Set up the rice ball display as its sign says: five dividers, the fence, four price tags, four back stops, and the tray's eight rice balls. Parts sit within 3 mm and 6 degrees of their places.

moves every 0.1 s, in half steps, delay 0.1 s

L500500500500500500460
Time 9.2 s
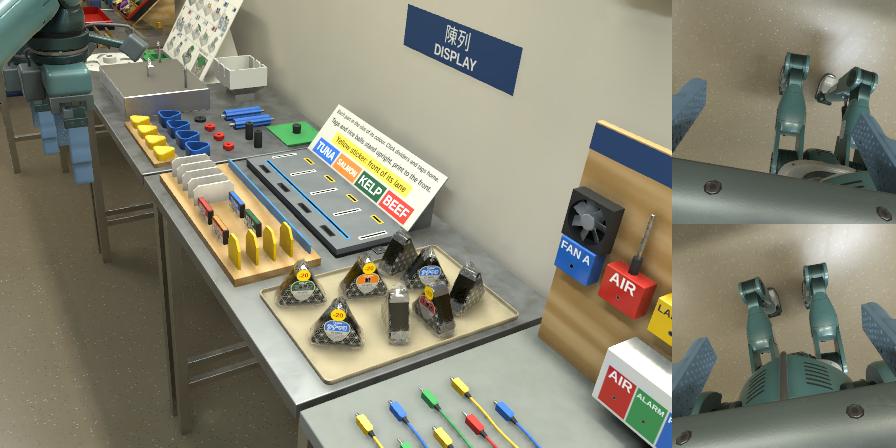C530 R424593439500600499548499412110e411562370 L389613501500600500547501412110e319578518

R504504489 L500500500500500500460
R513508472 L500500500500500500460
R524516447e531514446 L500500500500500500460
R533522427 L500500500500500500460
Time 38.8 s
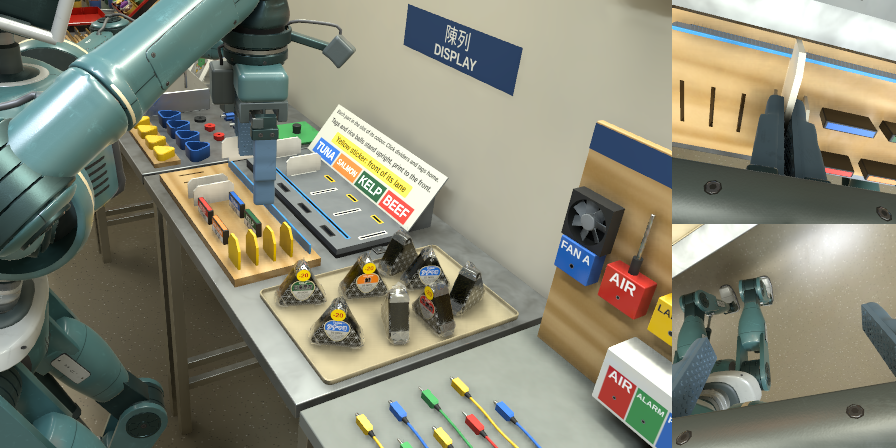C530 R483581414500600499525499403110e441561362 L465650590498600500550501413003e393601609

L629522504
L627532505
L622542504
L606548504
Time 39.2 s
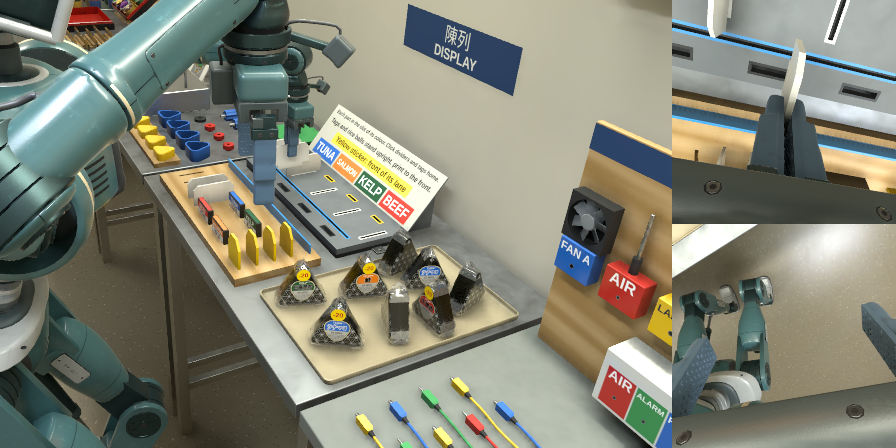C530 R483581414500600499525499403110e441561363 L491655590498600500550501413003e418603601

L588550504
L557546503
L530538502
L510524502
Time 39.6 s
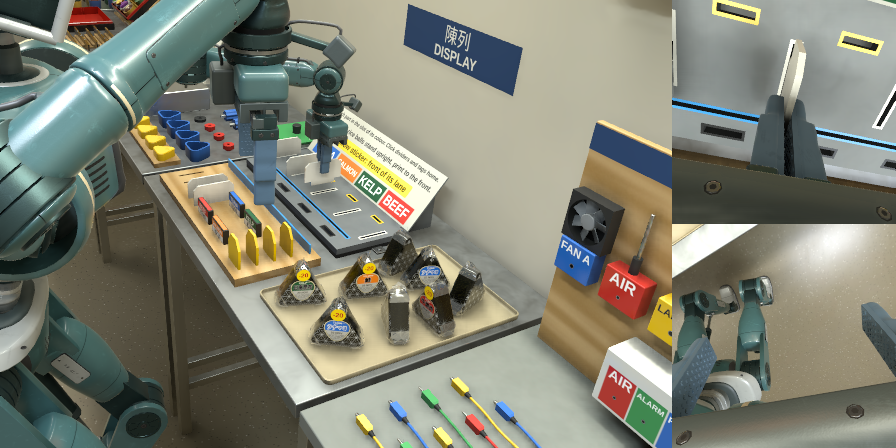C530 R483581414500600499525500403110e441561363 L505664590499600500550501413003e430607594

hold
hold
hold
L500506500
L500510500
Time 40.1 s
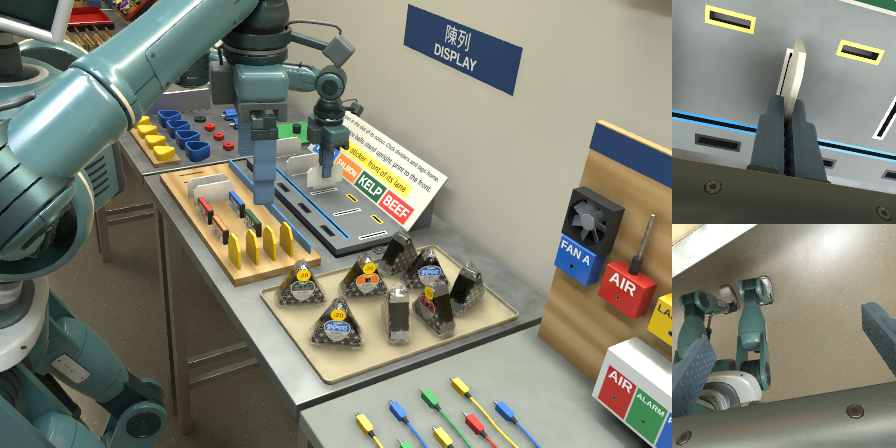C530 R483581414500600500525500403110e441561363 L505665590499600500550501413003e431607593

L500514500499502498500
L500516500
L500520500e500502500
L500524500
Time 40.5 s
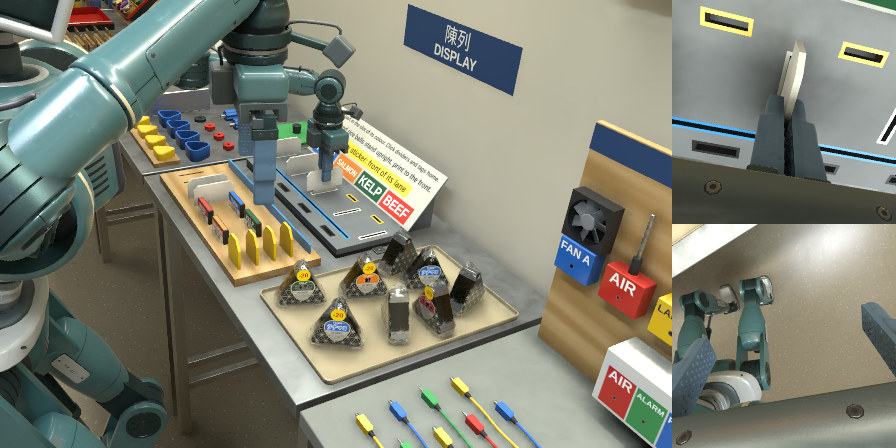C530 R483581414500600499525500403110e441561362 L505668591500600500549500413003e430608593

L500530500
L500538500
L498540501
L498536501
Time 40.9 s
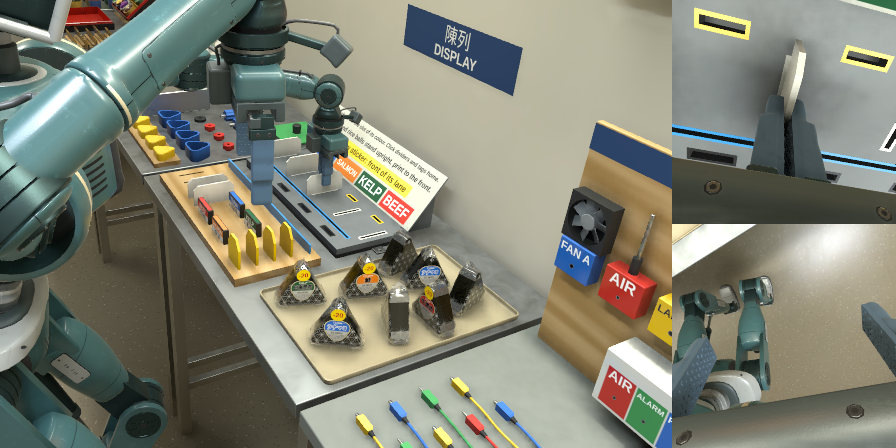C530 R483581413500600500525500403110e441561362 L505670590500600500549500413003e431609593

L498516501
L498498501
L498494501
L498492501
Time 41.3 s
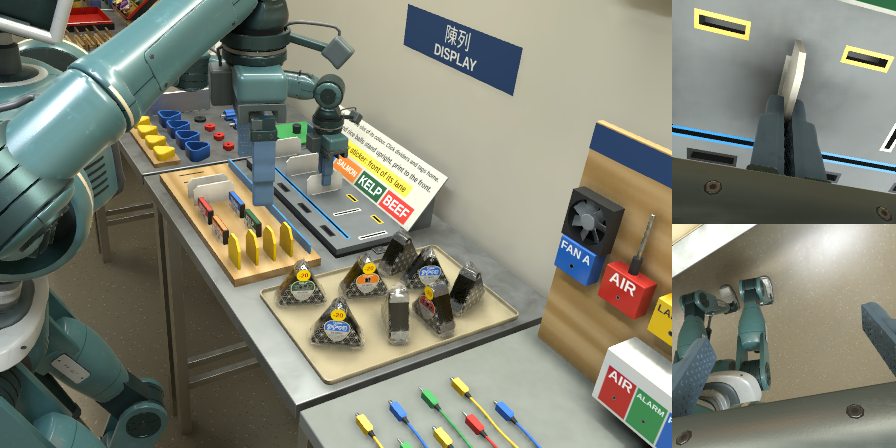C530 R483581414500600499525500403110e441561362 L505670591500600500549500413003e430609594

hold
hold
L500500500500500500500
hold
hold
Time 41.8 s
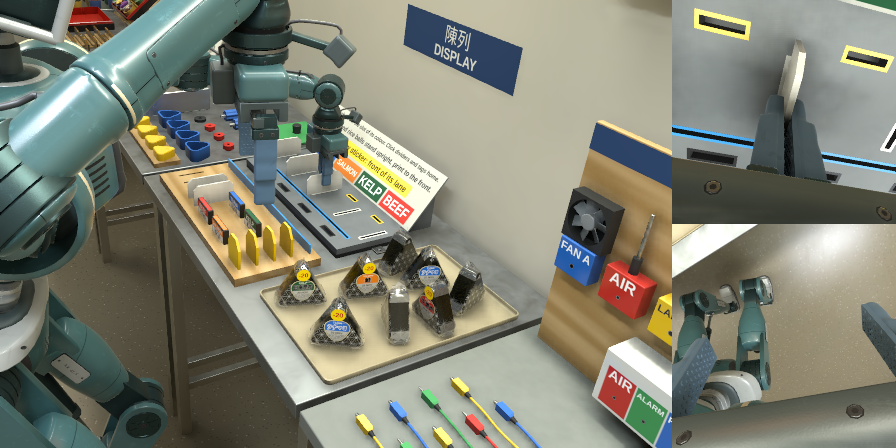C530 R483581414500600500525500403110e441561363 L505670591500600500549500413003e430609593

hold
L498500501500500500513
hold
hold
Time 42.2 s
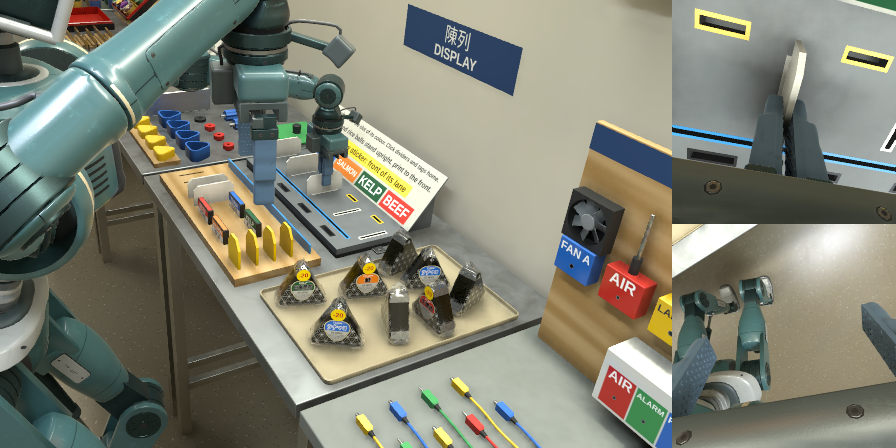C530 R483581414500600500525500403110e441561362 L505670591500600500549500413014e430609594

hold
L500498497
L499482498
L500462500
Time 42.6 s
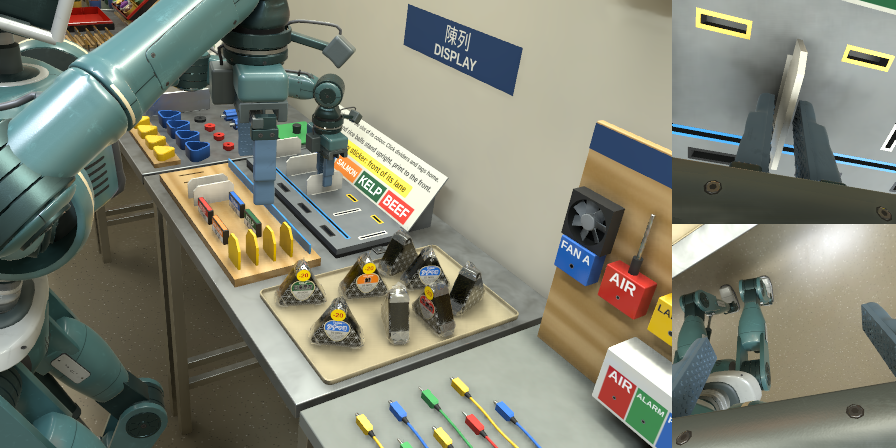C530 R483581414500600499525500403110e441561362 L505668590500600500549500413016e430608594

L492450499
L476448496
L442460492500500503500
L412474486
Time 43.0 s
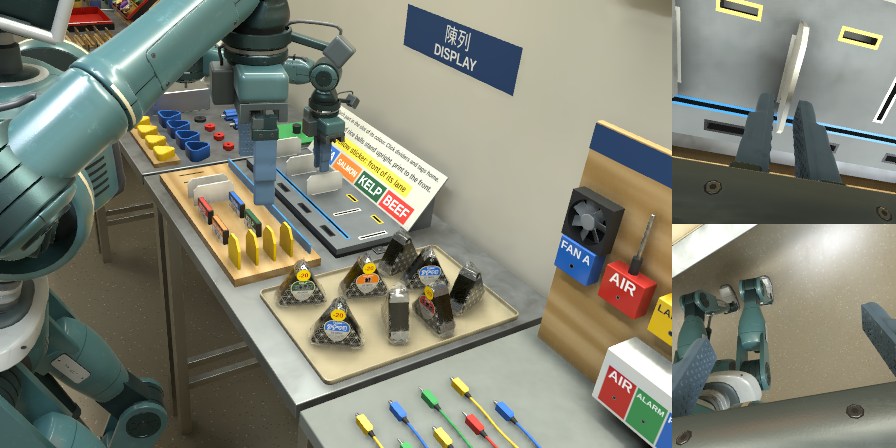C530 R483581414500600500525500403110e441561362 L497658589500600500549500413016e425605598

L391488483e404492550
L381496480e393492545
L378502480
L378506480
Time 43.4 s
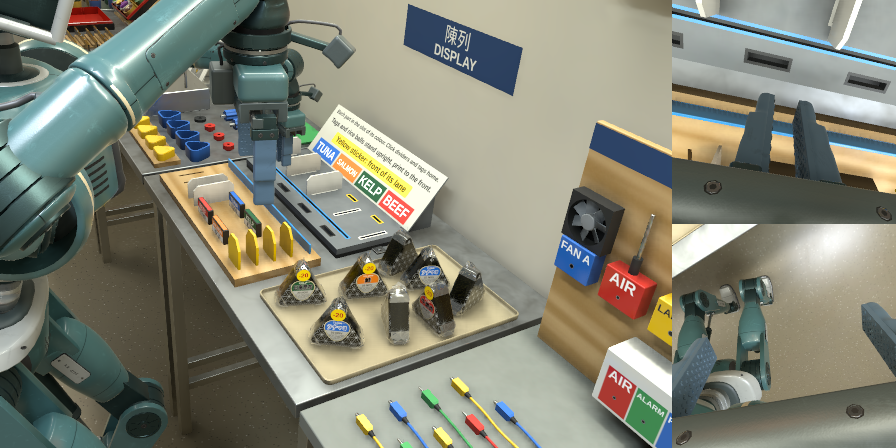C530 R483581414500600500525500403110e441561363 L475657586500600501549501413016e403604607

L378510480
L380512479
L392514481
L408516485
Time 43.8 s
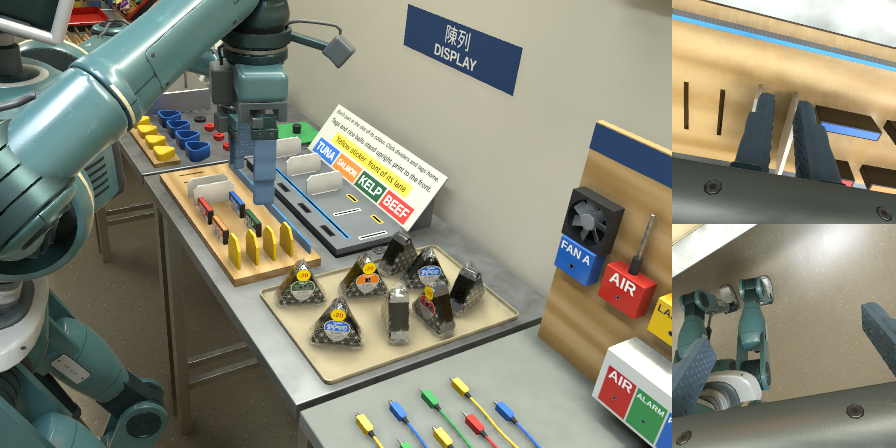C530 R483581414500600500525500403110e441561363 L451659582500600501549501413016e381604610

L433518490498498501500
L458516493
L479510496
hold
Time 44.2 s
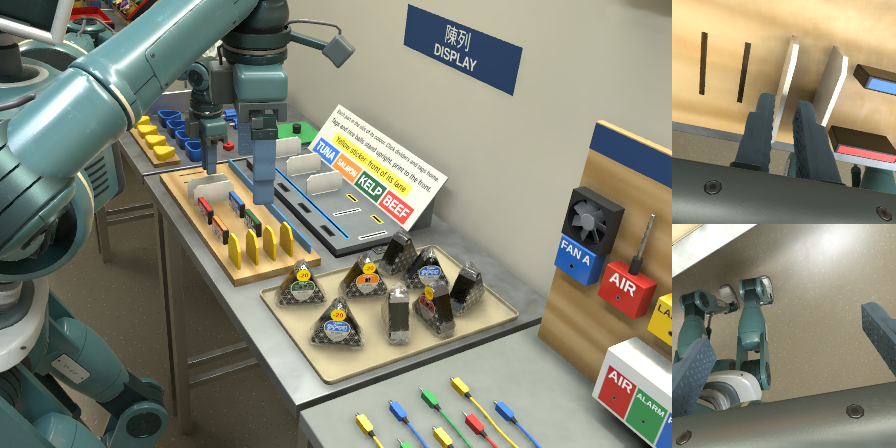C530 R483581414500600500525500403110e441561363 L440662581500600500550500413016e371603609

hold
hold
hold
L500514500
L500528500
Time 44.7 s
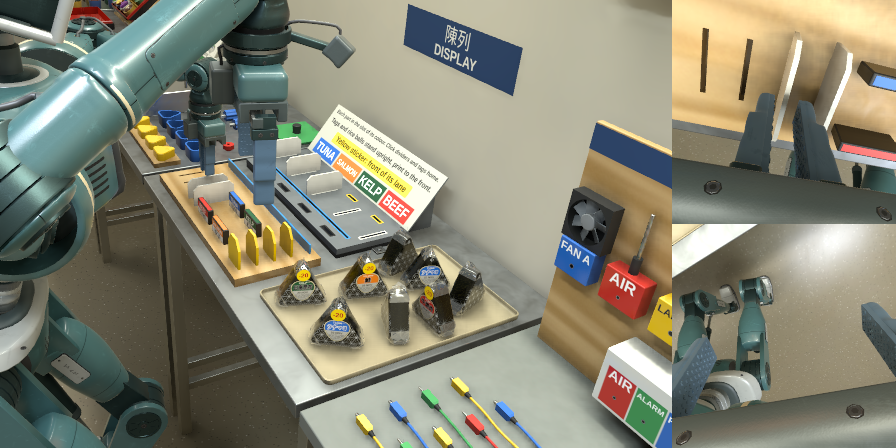C530 R483581414500600500525500403110e441561363 L440663581500600500550500413016e371603609

L500536500
L500534500
L500528500
L500518500
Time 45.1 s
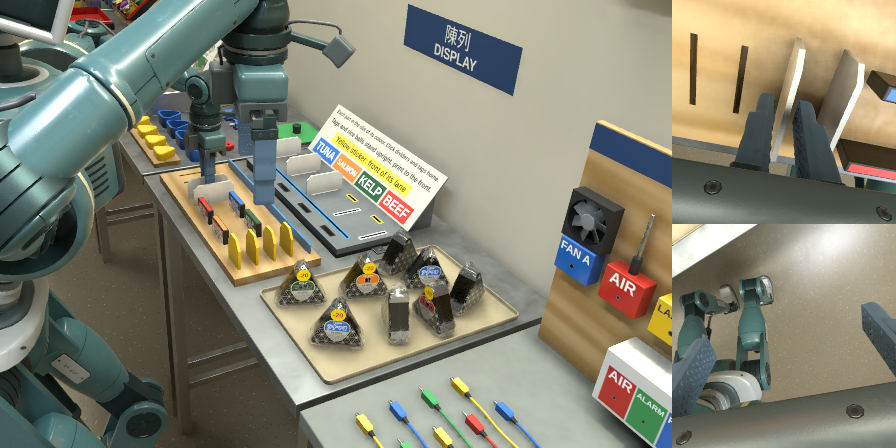C530 R483581414500600500525500403110e441561363 L440671581499600500550500413016e372604609

L500508500
hold
hold
L500500500500500500484
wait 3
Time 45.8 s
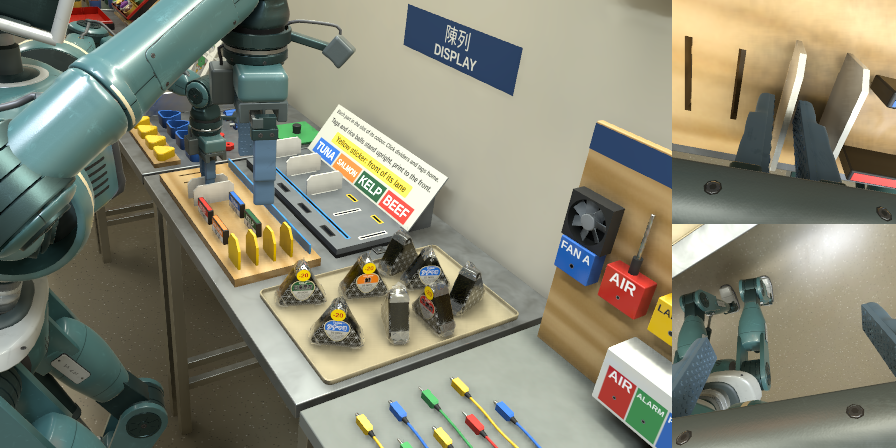C530 R483581414500600500525500403110e441561363 L440671581500600500550500413016e372604609

hold
hold
hold
hold
L500480500
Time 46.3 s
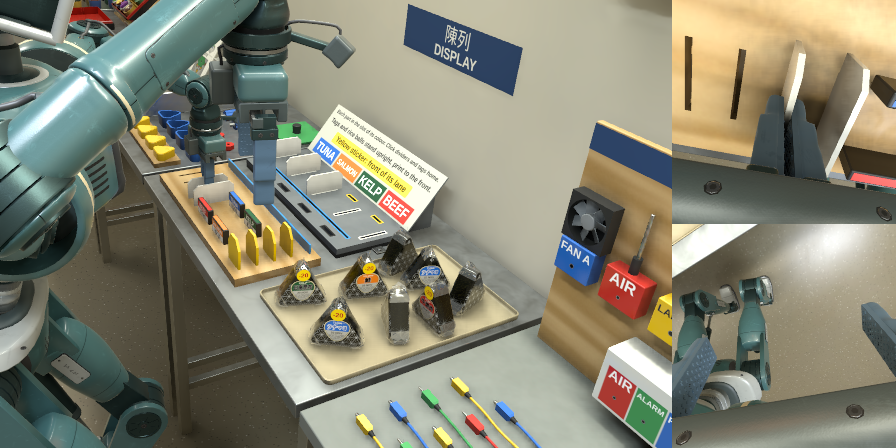C530 R483581414500600500525500403110e441561363 L440671581500600500550500413003e372604609

L502458499
L509430498
L520416496
L558428492
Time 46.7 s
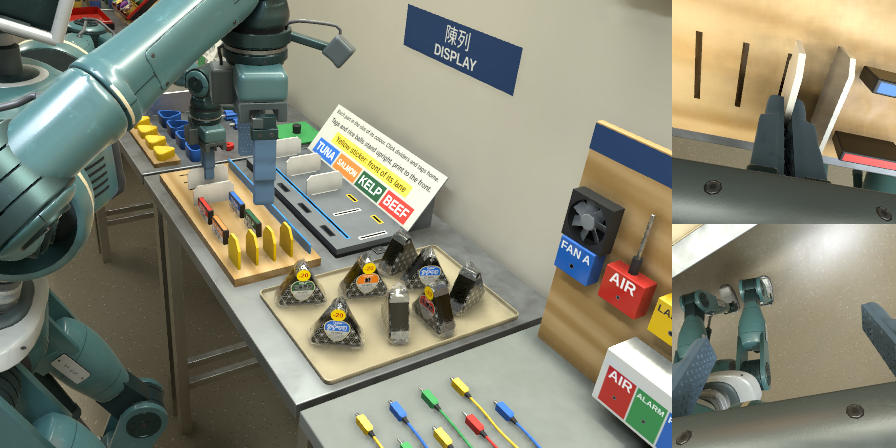C530 R483581414500600499525500403110e441561363 L442660580500600500550500413003e373603609

Re499500498 L596452485e607492506
L619476481
L626490481
L625506479502500499500
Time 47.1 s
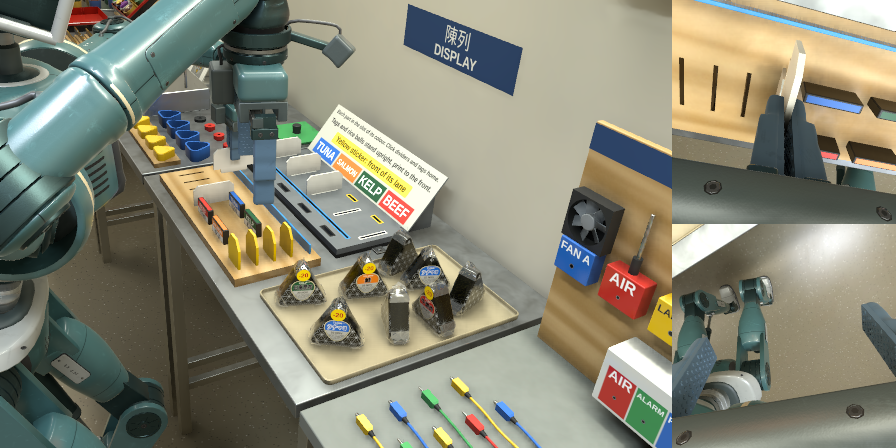C530 R483581414500600499525500403110e441561363 L465651577499600500550501413003e398602608

L625514479
L623520480e610504458
L623524480e605504449
L624530482e600506440
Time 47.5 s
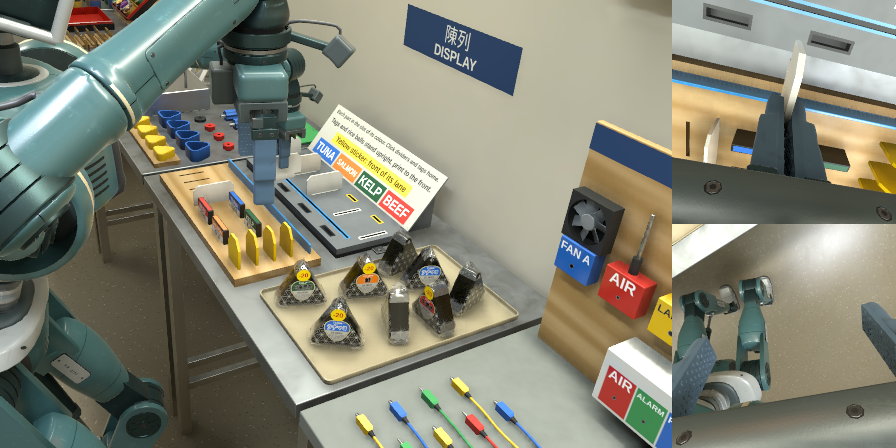C530 R483581414500600499525499403110e441561363 L488654573499600500550501413003e422603599

L620536483
L605538484
L587540486
L559536493
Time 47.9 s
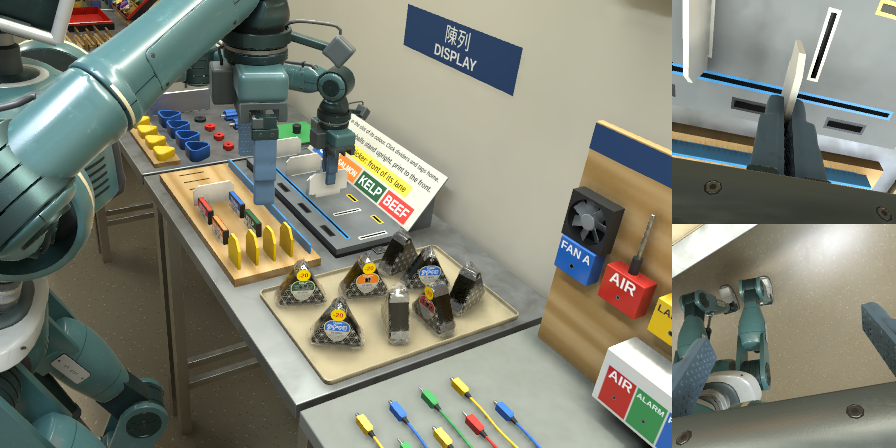C530 R483581414500600499525500403110e441561363 L512660568499600500550501413003e441606584

L534530498
L514518501
hold
hold
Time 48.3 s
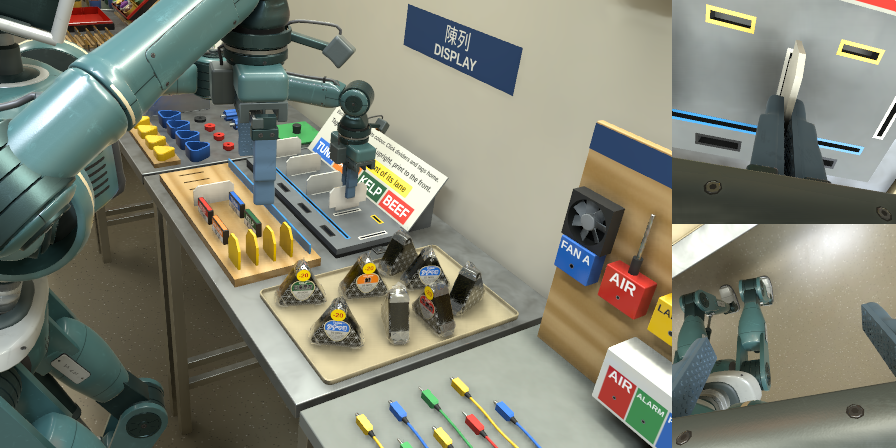C530 R483581414500600499525500403110e441561363 L518665568499600500550501413003e445608579

hold
L500506500
L500510500
L500514500
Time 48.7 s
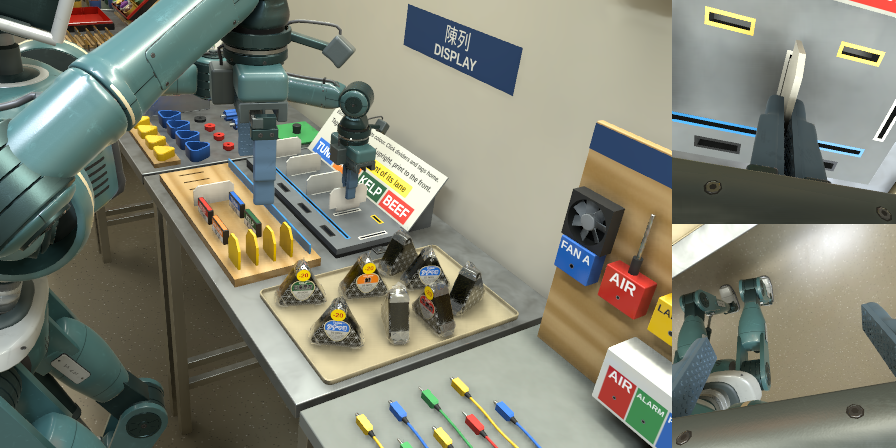C530 R483581414500600499525500403110e441561363 L518666568500600500550501413003e444608579

L500518500
L500522500
L500524500
L500530500
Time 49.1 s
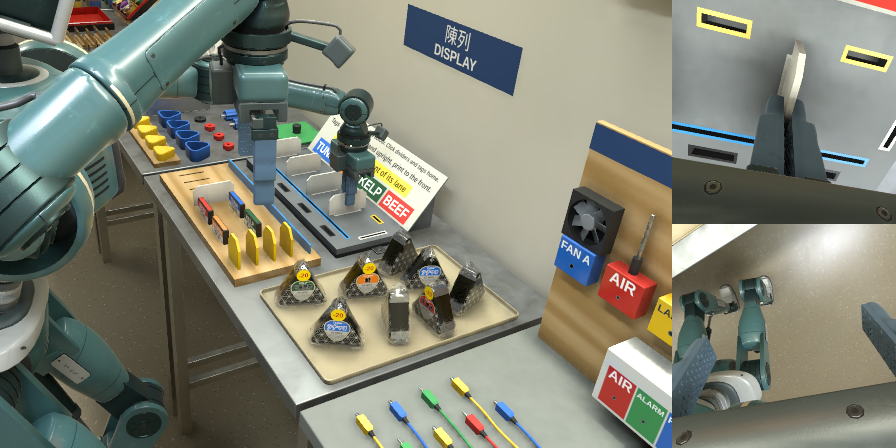C530 R483581414500600500525500403110e441561363 L518670568499600500550500413003e445610579

L498538501
L498540501500502500500
L498536501
L498518501
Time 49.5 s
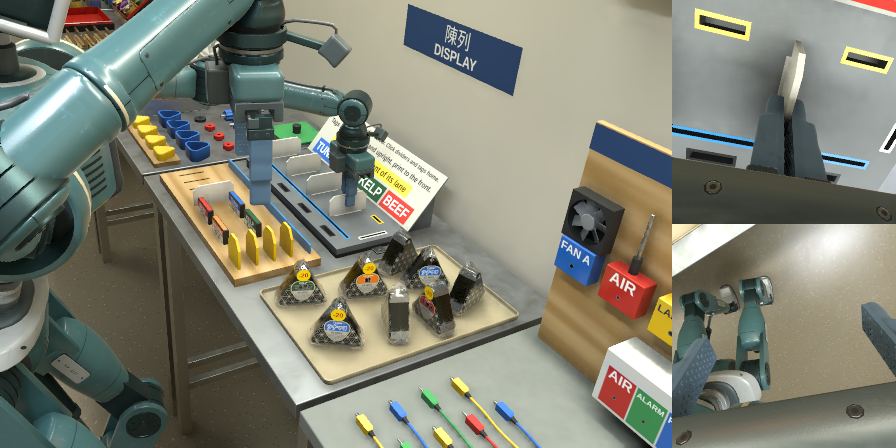C530 R483581413500600500525500403110e441561362 L518670568500600500549500413003e445611579

L498498501
L498494501
hold
hold
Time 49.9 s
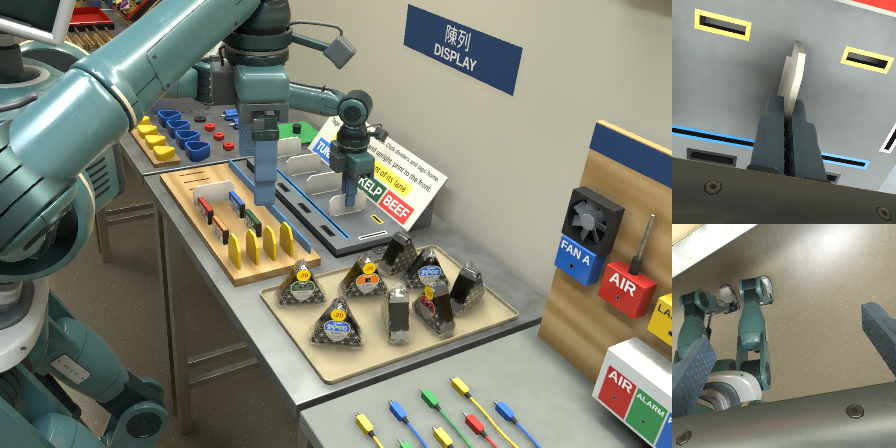C530 R483581414500600499525500403110e441561363 L518670568500600500549500413003e444611579

hold
L500500500500500500500
hold
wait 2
L498500501500500500513
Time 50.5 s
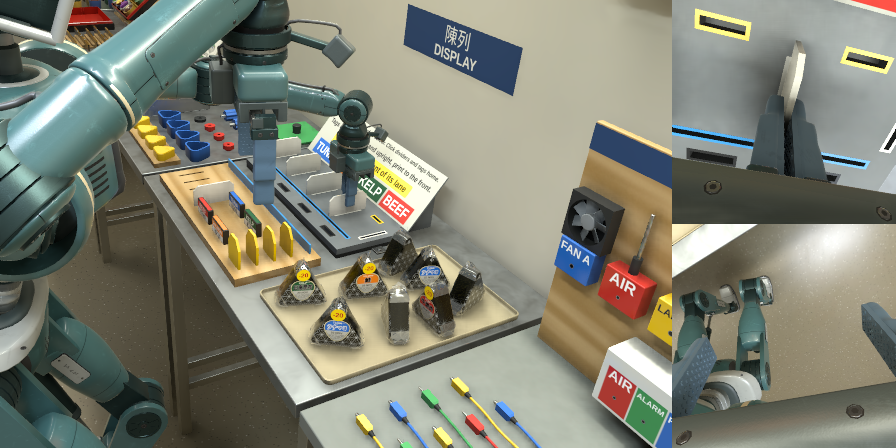C530 R483581414500600500525500403110e441561363 L518670568500600500549500413003e444611579

hold
hold
hold
L502498499
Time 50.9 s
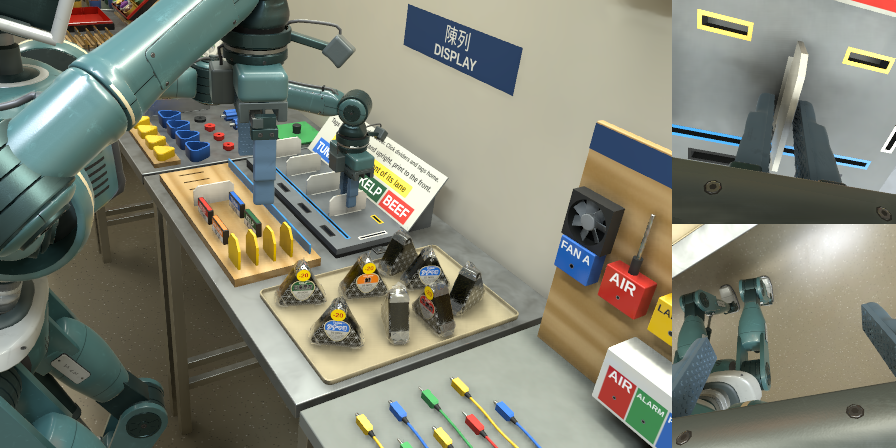C530 R483581414500600500525500403110e441561363 L518670568500600500549500413016e444611580

L500480497
L499458498498500501500
L487444500
L471442503
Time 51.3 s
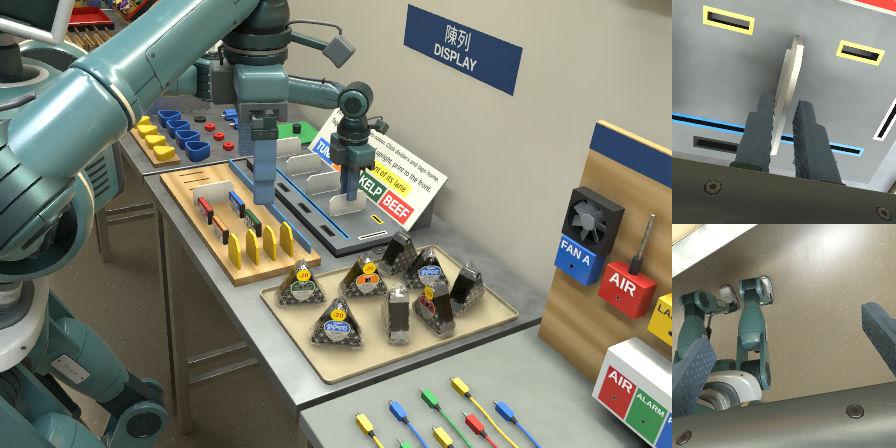C530 R483581414500600500525500403110e441561363 L517662567500600499549500413016e443608581

L437456505
L400474506
L375490508e402496582
L368498509e393496574
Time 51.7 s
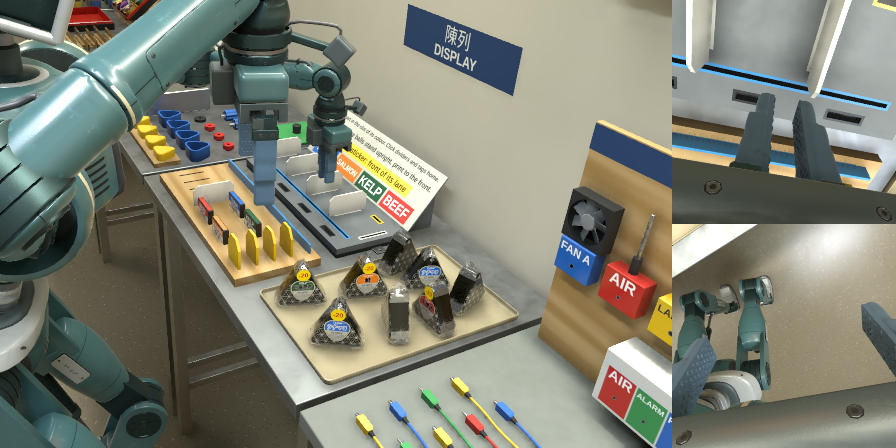C530 R483581414500600500525500403110e441561363 L499656569500600500549500413016e428606595

L367504507e391498562
L365510508e388498552
L365512508500500503500
L367514507
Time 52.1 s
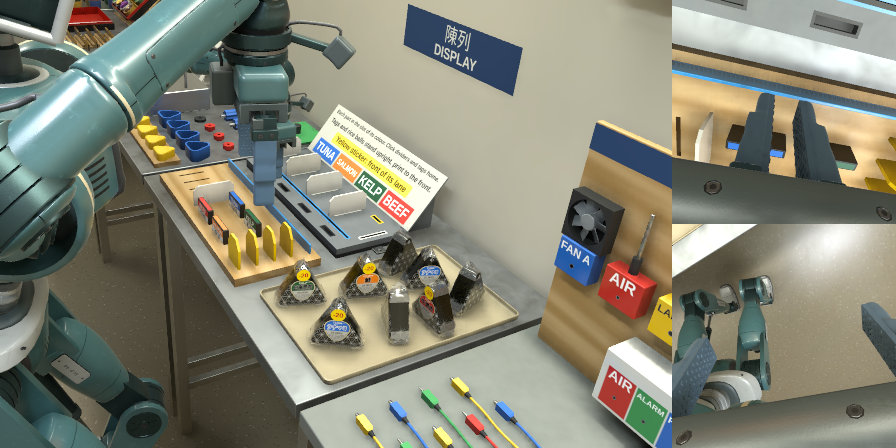C530 R483581414500600500525500403110e441561363 L471657571500600501549500413016e405605607

L379518506
L391520506
L420518503
L448516503
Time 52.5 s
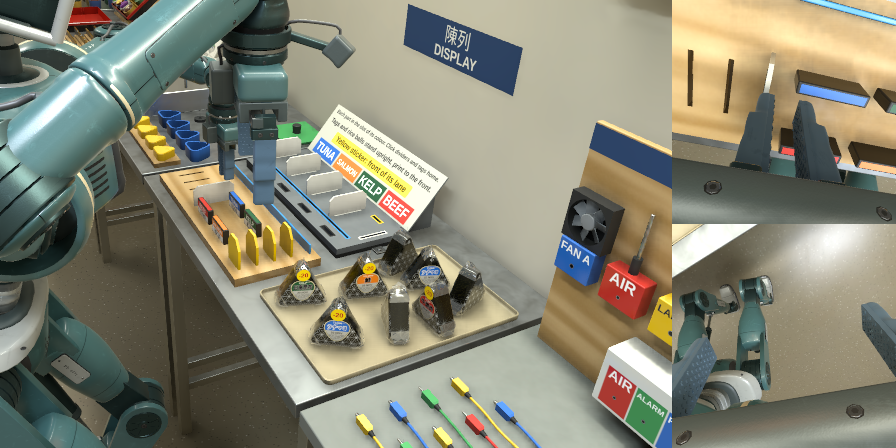C530 R483581414500600500525500403110e441561363 L447661572500600501549500413016e384605610

L476512502
hold
hold
hold
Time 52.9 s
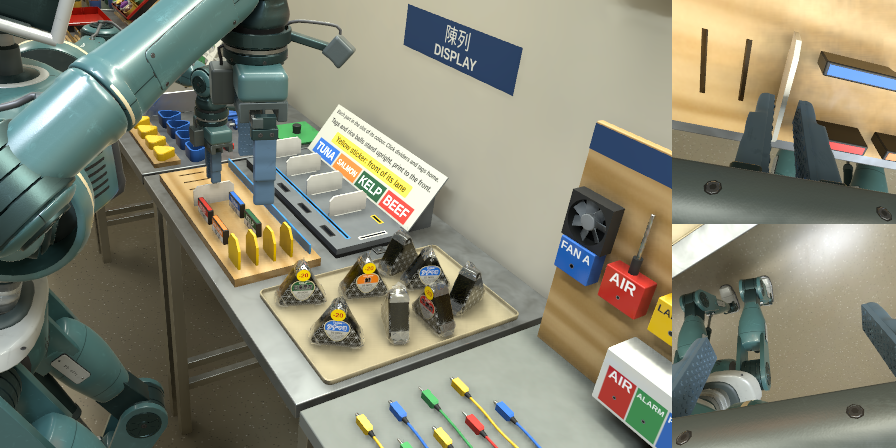C530 R483581414500600500525500403110e441561363 L445662572500600500549501413016e381605610

L500512500
L500526500
L500536500
L500536500
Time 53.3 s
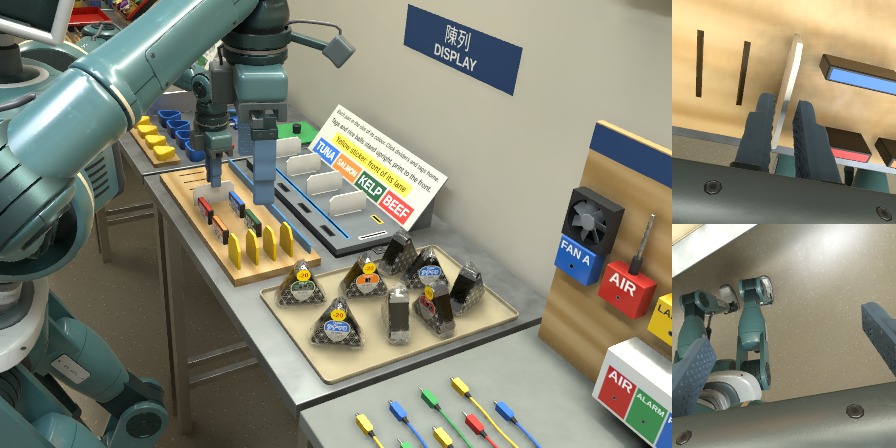C530 R483581414500600500525500403110e441561363 L445667572499600500549501413016e381606610

L500528500
L500518500
hold
L500502500
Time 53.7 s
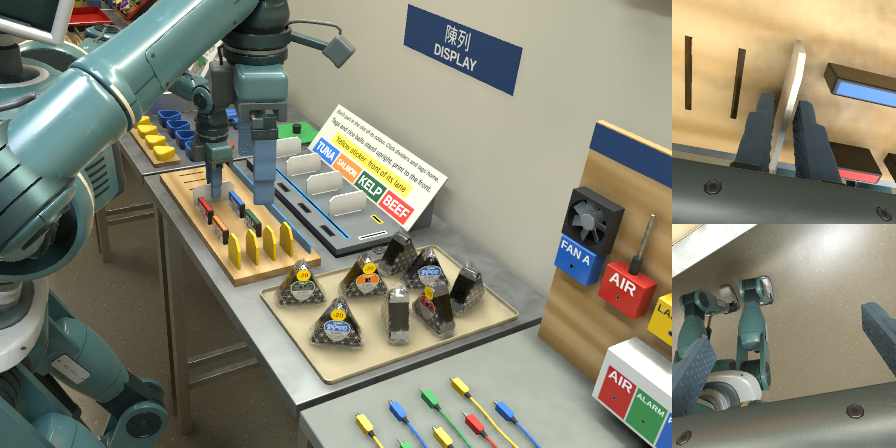C530 R483581414500600500525500403110e441561363 L445671572499600500549501413016e381607610

hold
L500500500500500500484
hold
hold
hold
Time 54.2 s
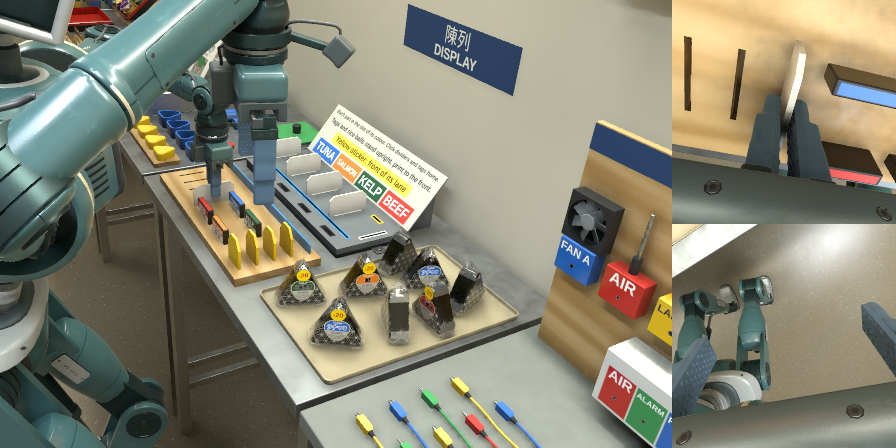C530 R483581414500600500525500403110e441561363 L445671572499600500549501413004e381607610

hold
hold
L500480500
L502460499
L510438497
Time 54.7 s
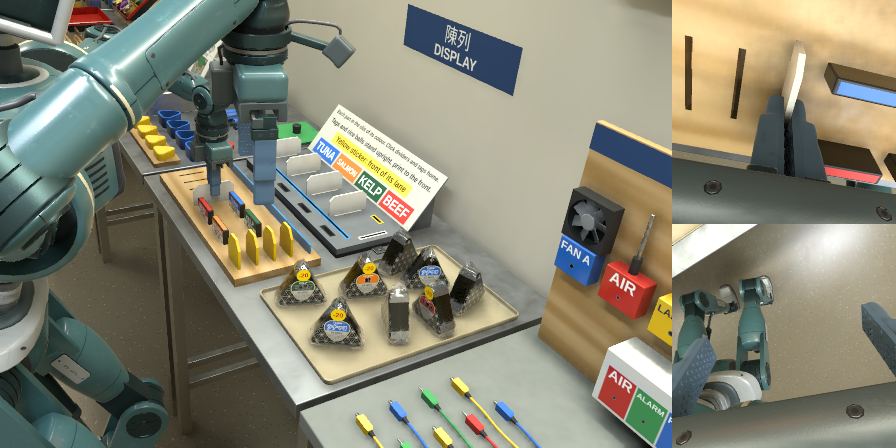C530 R483581414500600499525500403110e441561363 L445669572500600500549501413003e381606610

L522430492
L559440483e568490499
L593458471e611492490
L613474465
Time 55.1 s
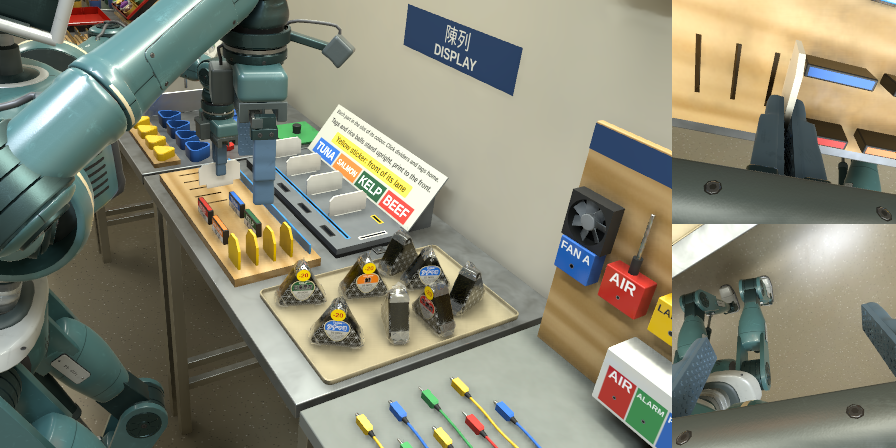C530 R483581414500600499525499403110e441561363 L454656570499600500549501413003e394604609

L616486463
L618494461
L619500463
L619504463
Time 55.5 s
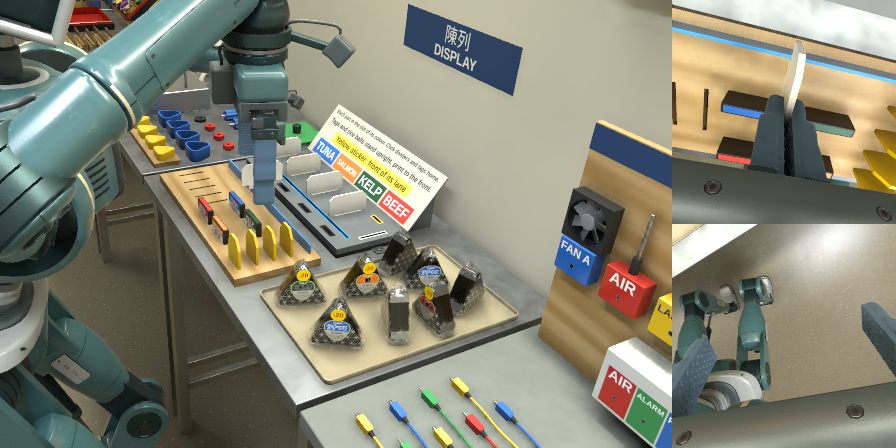C530 R483581414500600499525499403110e441562363 L478653561499600500549501413003e419605601

L619508463
L619512463e593500427
L620518464e591498416
L619524466
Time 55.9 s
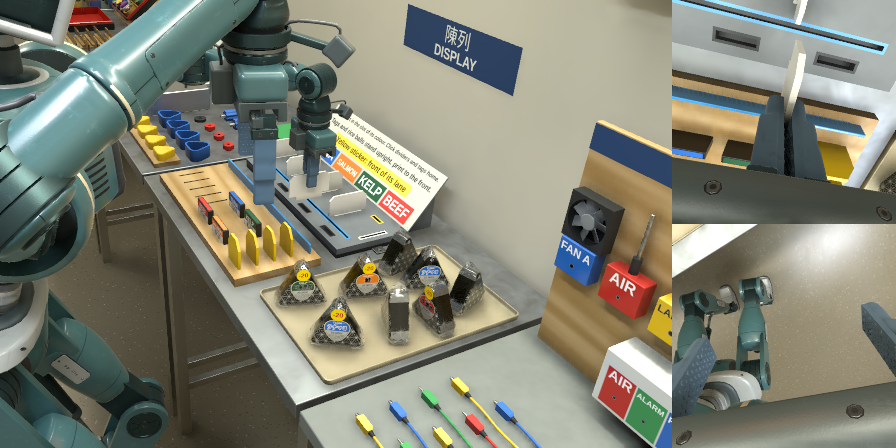C530 R483581414500600499525499403110e441561363 L503654553498600500549501413003e440605585

L613530465
L597534470
L579536477
L554534487
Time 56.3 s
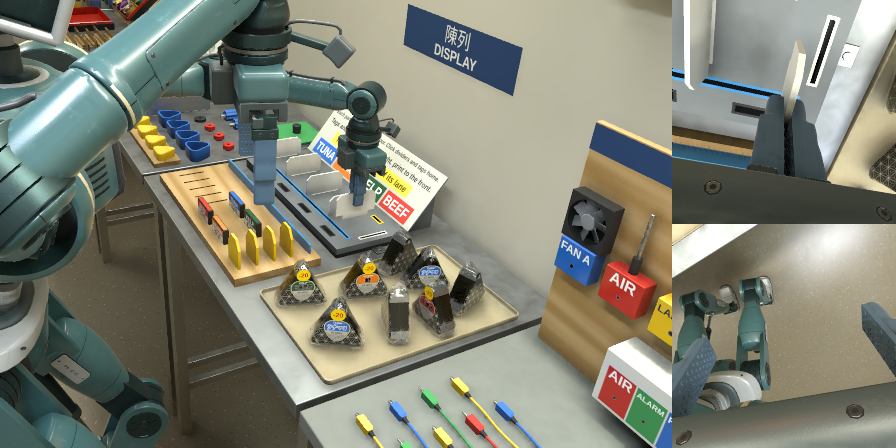C530 R483581414500600499525499403110e441561363 L525660546498600499549500413003e455607562

L529532495
L513522500
L504508502
hold
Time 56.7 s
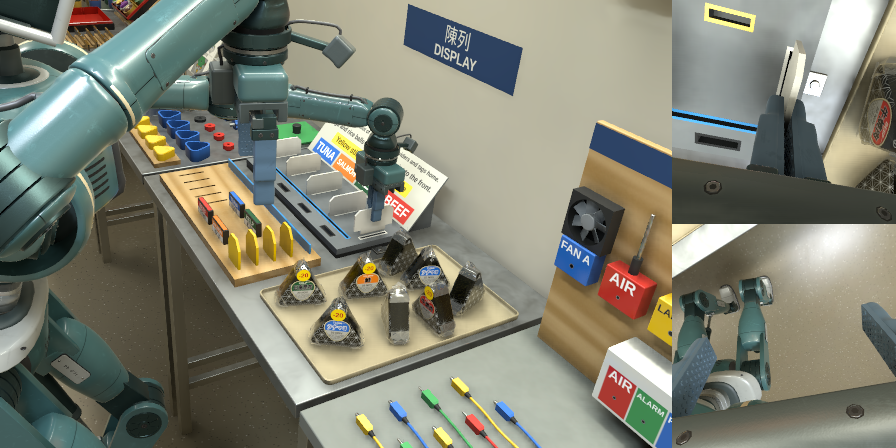C530 R483581414500600499525499403110e441561363 L531665544499600500549500413003e457608554

hold
L501504502
L501510502
L500514500
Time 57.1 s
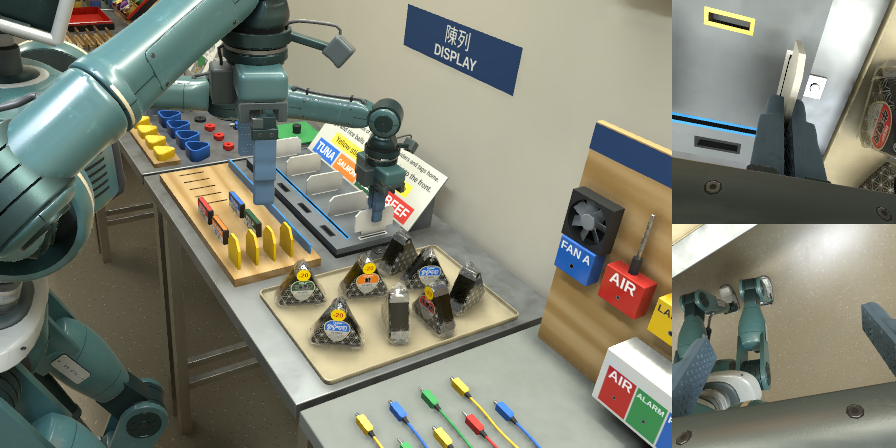C530 R483581414500600500525500403110e441561363 L531667545499600500549500413003e457609554

L500518500
L500522500
L500524500
L500530500
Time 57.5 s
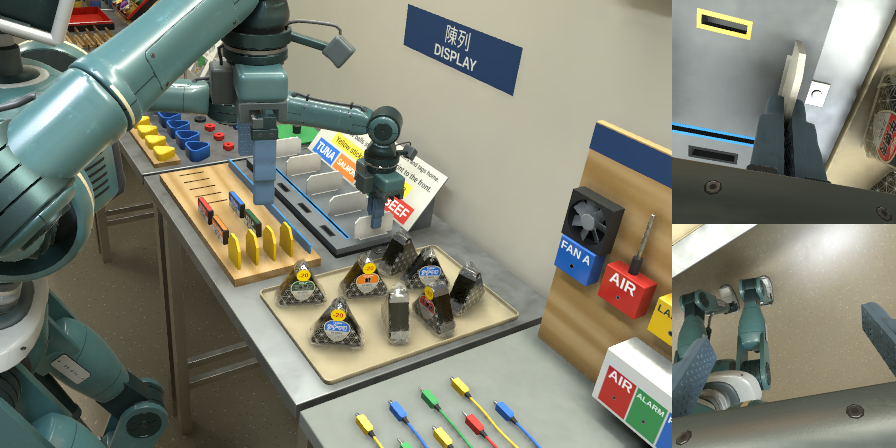C530 R483581414500600500525500403110e441561363 L531670544499600500549500413003e457611553

L500538503
L500540503
L500538503
L498518501
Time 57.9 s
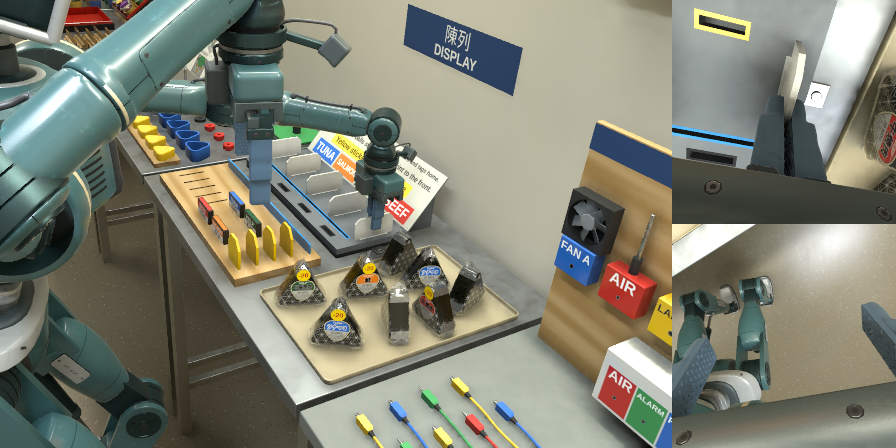C530 R482581414500600500525500403110e441561363 L531670544500600500549500413003e458611552

L498498501
L498494501
hold
hold
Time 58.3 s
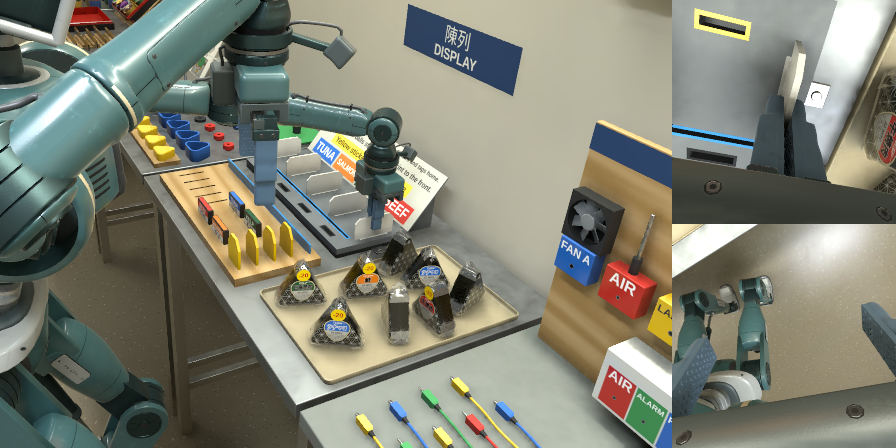C530 R483581414500600499525500403110e441562363 L531670544500600500549500413003e457611554

hold
L500500500500500500500
hold
hold
hold
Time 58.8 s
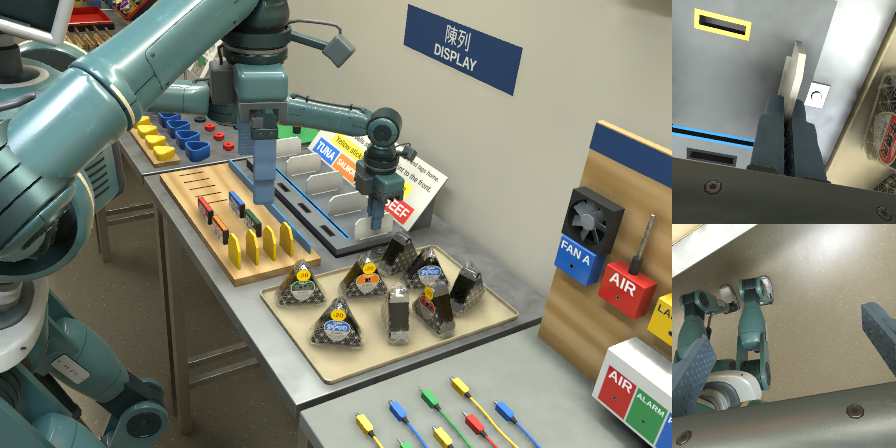C530 R483581414500600500525500403110e441561363 L531670544500600500549500413003e457611554

L500500500500500500513
hold
hold
hold
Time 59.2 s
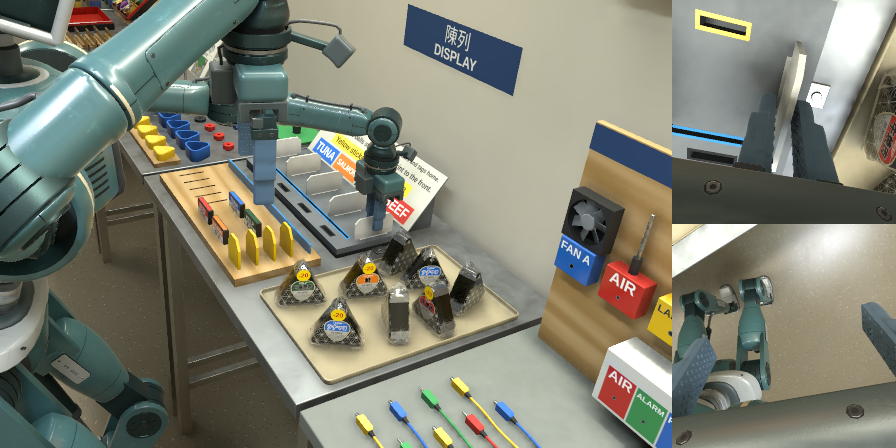C530 R483581414500600499525500403110e441561363 L531670545500600500549500413016e457611554

L499498498
L500484500
L500462503
L495448504500504500500
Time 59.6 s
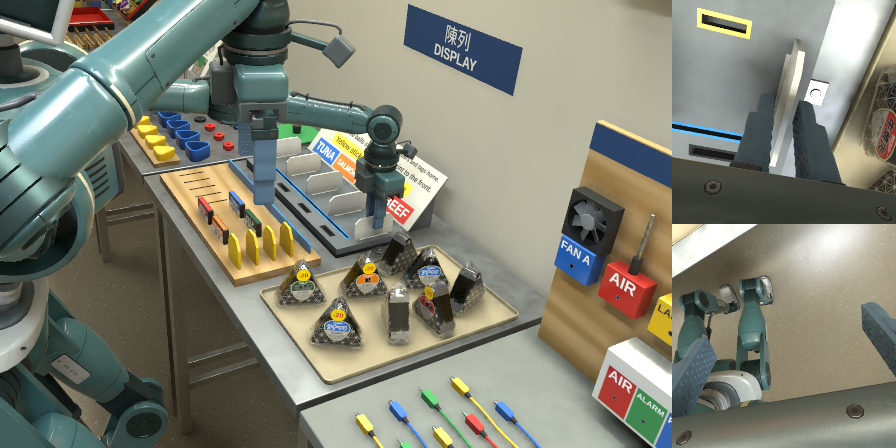C530 R483581414500600500525500403110e441561363 L531666545500600500549500413016e457609555

L488444504500510500500
L469458512500524500500
L449476520500542500500
L432494527501554502500
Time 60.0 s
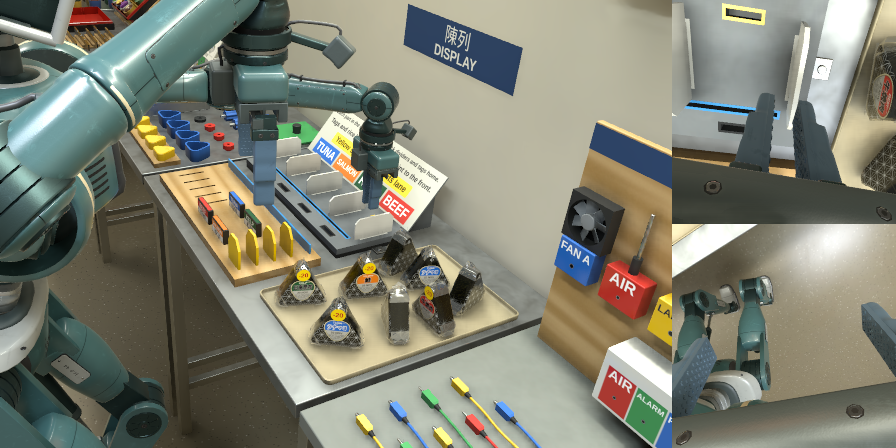C530 R483581414500600500525500403110e441561363 L525657547500600500533500406016e453607566

L425502528500560503500e448504586
L425508528498562501500e442504581
L423510529498562501500e443502572
L423514529498562501500e443506564
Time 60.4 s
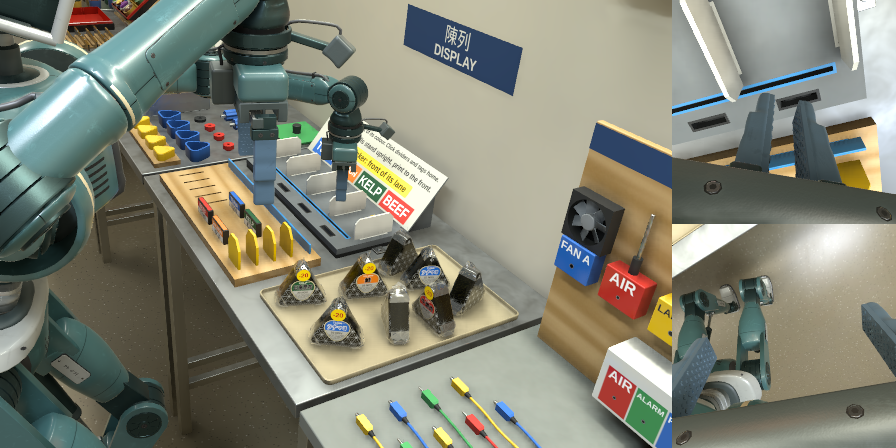C530 R483581414500600500525500403110e441561363 L509658553500600501489501401016e441607584

Re496498501 L423516529500564503500
L425514528501564502500
L425516528500562500500
L426522529498560501500
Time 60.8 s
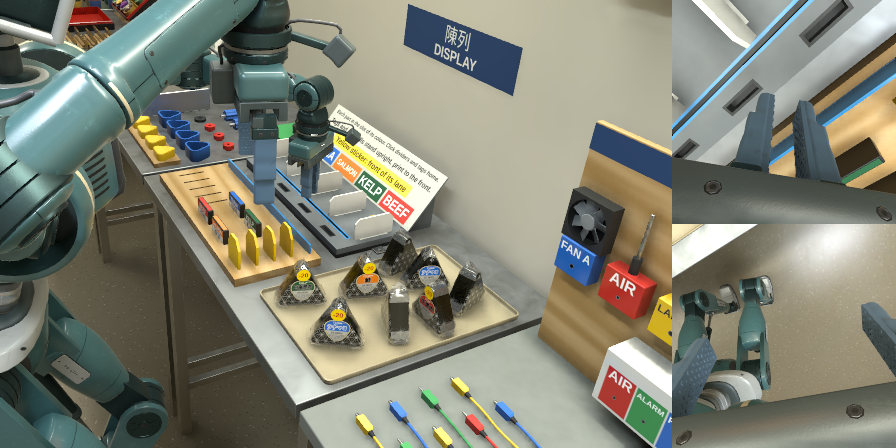C530 R483581414500600500525500403110e441561363 L493662559500600501446501416016e427608596

L429522529500558503500
L435520524501552502500
L447520520500544500500
L463518515498532501500
